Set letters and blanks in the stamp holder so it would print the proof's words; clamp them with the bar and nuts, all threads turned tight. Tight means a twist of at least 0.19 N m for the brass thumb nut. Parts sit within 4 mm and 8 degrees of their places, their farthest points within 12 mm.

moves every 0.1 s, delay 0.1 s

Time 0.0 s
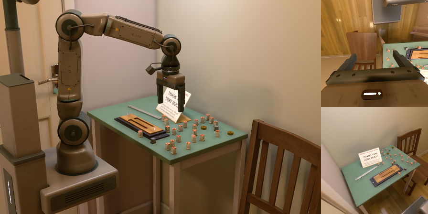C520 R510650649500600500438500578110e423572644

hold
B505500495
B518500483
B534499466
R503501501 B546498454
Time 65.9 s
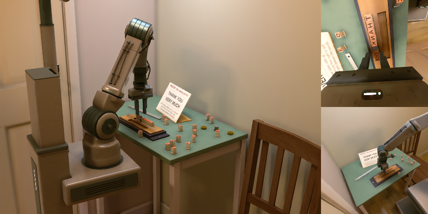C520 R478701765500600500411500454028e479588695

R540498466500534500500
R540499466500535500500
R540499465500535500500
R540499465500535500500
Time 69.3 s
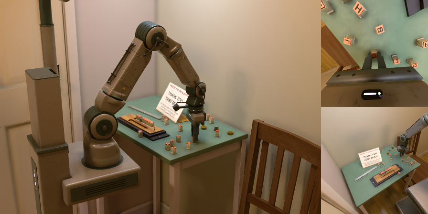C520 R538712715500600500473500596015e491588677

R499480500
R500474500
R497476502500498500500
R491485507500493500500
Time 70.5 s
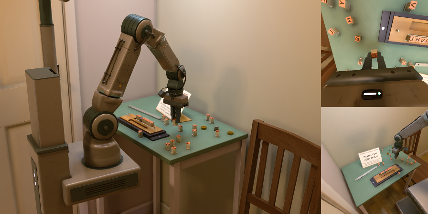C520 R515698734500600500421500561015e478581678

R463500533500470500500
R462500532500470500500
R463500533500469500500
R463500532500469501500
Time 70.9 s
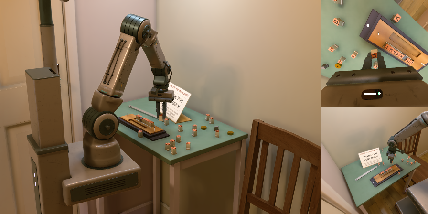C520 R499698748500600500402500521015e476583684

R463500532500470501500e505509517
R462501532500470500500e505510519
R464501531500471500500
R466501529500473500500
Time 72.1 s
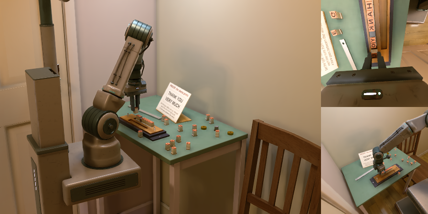C520 R469699774500600500420500440015e478591701

R501509499500499500500
R501513499
R501513499
R500511499
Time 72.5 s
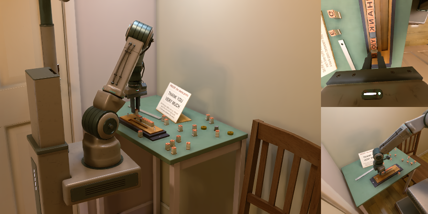C520 R469702774500600500420500440015e479592703

R500509499
R500507499
R501505500
R501504501
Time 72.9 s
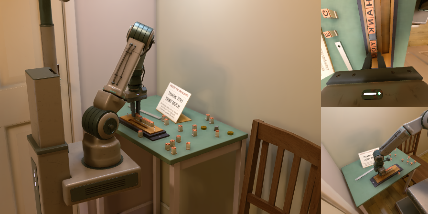C520 R469706773500600500420500440015e480594704

hold
R500501500
hold
hold
R500500500500500500513
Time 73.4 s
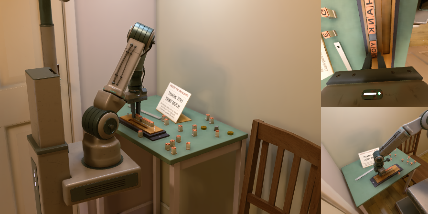C520 R469708774500600500420500440015e480594705

hold
hold
hold
R500494500
R500483500
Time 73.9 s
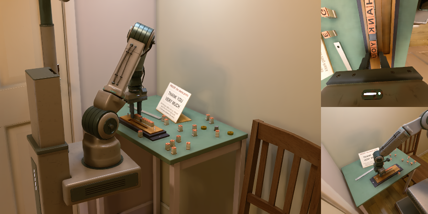C520 R469708774500600500420500440028e480594705

R501480495500496500500
R502487488500489500500
R503494479500480500500
R505497468500470500500
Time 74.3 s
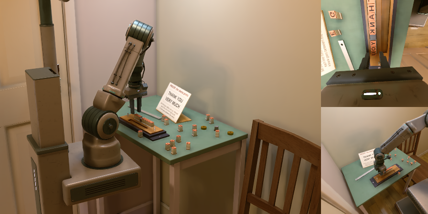C520 R470701772500600500425500434028e479591700

R506498460500462500500
R507499455499457500500e509489464
R507500453499455500500e510491463
R507501452499455501500
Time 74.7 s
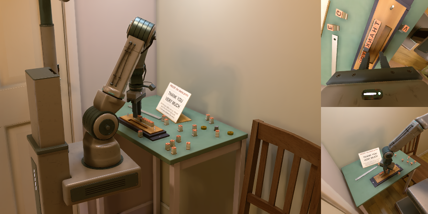C520 R472700756500600501469501405028e482586687

R506502454499456501500
R506504457499459500500
R505506465499466500500
R504507474499475501500
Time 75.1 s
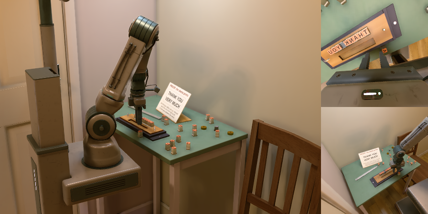C520 R475701736500600501533500406028e485583671

R503506485499484501500
R501503493500493500500
R500501499
hold
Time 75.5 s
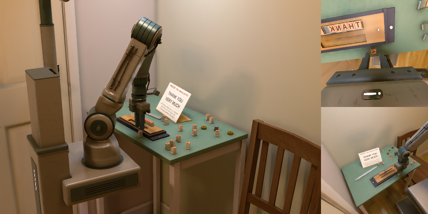C520 R476703728500600500556500417028e487583666

hold
R499505500
R498511501500499500500
R499515501
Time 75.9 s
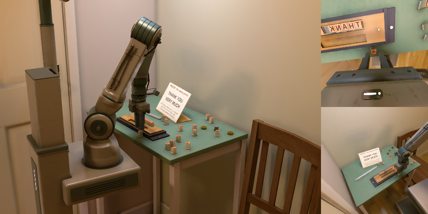C520 R476704729500600500556500417028e487584667

R500515501
R500512500
R500508500
R500504500
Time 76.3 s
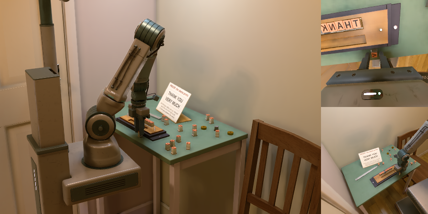C520 R476710729500600500557500418028e490586672

hold
hold
hold
R500500500500500500484
hold
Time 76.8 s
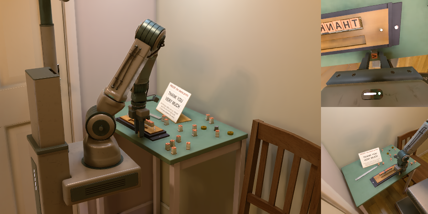C520 R476711729500600500557500418028e491586673

hold
hold
R500495500
R500488500
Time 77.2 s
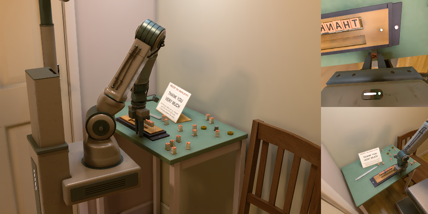C520 R476711729500600500557500418015e491586673

R500480500
R500475500
R501477501499504500500
R501485503499511500500
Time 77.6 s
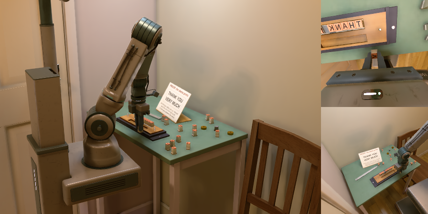C520 R476703729500600500557500418015e487583667

R502492507500521500500
R504495510501531500500
R505496512501538500500
R505498514500543500500
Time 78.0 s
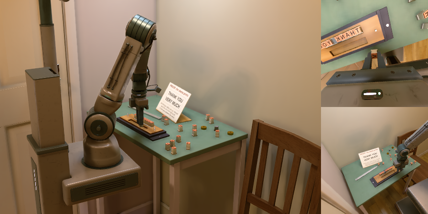C520 R477699732500600500530500405015e482581667

R505499515500545499500
R506499515500546499500
R505499514501545499500
R505500513501542500500
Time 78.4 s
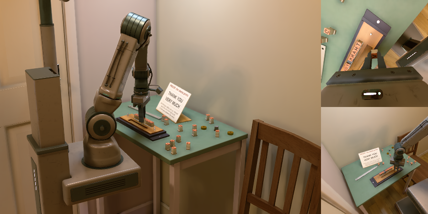C520 R479698738500600500465500406015e477580673

R504501511501534500500
R504502508500525500500
R502502504500516500500
hold
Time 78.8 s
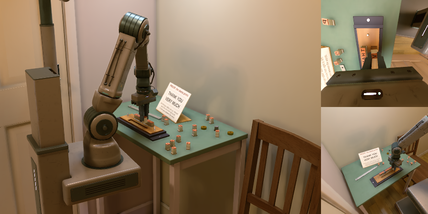C520 R481699743500600500424500436015e475580678

hold
R500499500
hold
R500502500
R500506499500499500500
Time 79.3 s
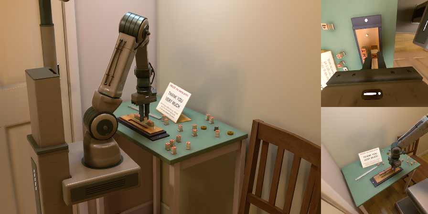C520 R481699743500600500420500440015e475580678

R500510499
R501513499
R501513499
R500511499
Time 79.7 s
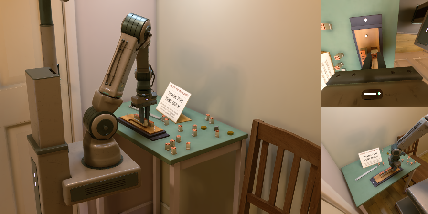C520 R481703743500600500420500440015e477582680

R500508499
R500506499
R501504499
R501502499
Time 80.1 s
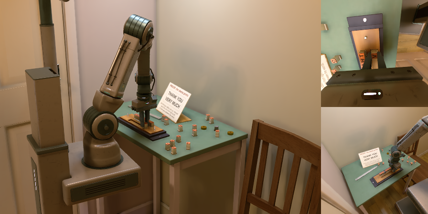C520 R481707742500600500420500440015e479583682

R501501499
hold
hold
R500500499500500500513
hold
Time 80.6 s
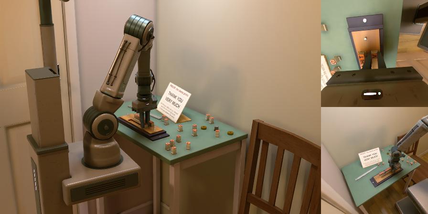C520 R481707742500600500420500440015e479583683

hold
hold
R500498500
R500489500
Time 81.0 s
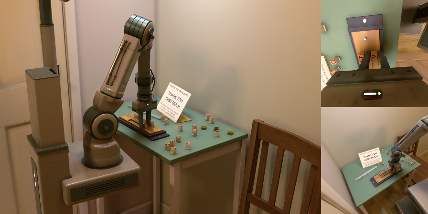C520 R481707742500600500420500440028e479583682

R501481501
R504484506
R508491512500499500500
R514496521500497500500
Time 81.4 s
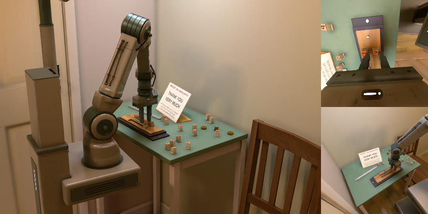C520 R483701744500600500420500439028e477581680

R518497527500497500500
R522498533500497500500
R524498536500496500500e524520519
R525500536500496499500e524522520
